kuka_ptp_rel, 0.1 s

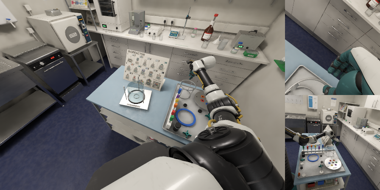R joints 22 55 69 36 -65 30, 467 -678 168, 5 5 -100, 72 -69 0, 26, tips 15 26 124, 21 67 125, 4 68 125, -13 68 122, -28 70 109. Torso joints 449. Base. Head -25 50. Camera 61 -39 688, 58 -27 -77, -42 -91 0

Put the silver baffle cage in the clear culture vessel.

PTP_REL {A1 0.05, A2 -0.65, A3 -0.68, A4 -0.51, A5 0.64, A6 -0.24}
GRIP(25.8)
